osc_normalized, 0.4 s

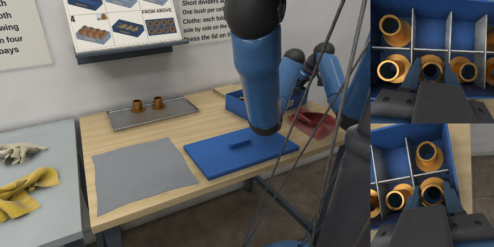R 500 -312 69, 49 10 -87, 19 -98 0, 43. L 468 -148 71, 50 3 -86, 6 -100 0, 43. Base. Camera -380 523 500, 84 -28 -47, -34 -94 -5

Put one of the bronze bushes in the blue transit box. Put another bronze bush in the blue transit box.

[-0.001, 0.001, -0.118, 0.000, 0.000, 0.000, 0.29, -0.002, 0.001, -0.120, 0.000, 0.000, 0.000, 0.30, 0.000, 0.000, 0.000]
